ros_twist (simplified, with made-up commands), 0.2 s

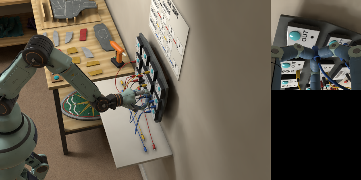R 636 -164 1156, 97 10 -23, -25 24 -94, 8, tips 0 -12 131, 12 6 132, -9 4 132. Base. Camera 168 -1186 2425, 24 63 -74, 95 -31 5

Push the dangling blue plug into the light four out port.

twist: {linear: {x: 0.028, y: 0.004, z: 0.000}, angular: {x: 0.00, y: 0.00, z: 0.00}}
gripper: {position: 0.000}
thumb: {thumb_x: 0.000, thumb_y: 0.000, thumb_z: 0.000}
index: {index_x: 0.000, index_y: 0.000, index_z: 0.000}
middle: {middle_x: 0.000, middle_y: 0.000, middle_z: 0.000}
cmd_vel: {linear: {x: 0.000, y: 0.000}, angular: {z: 0.00}}
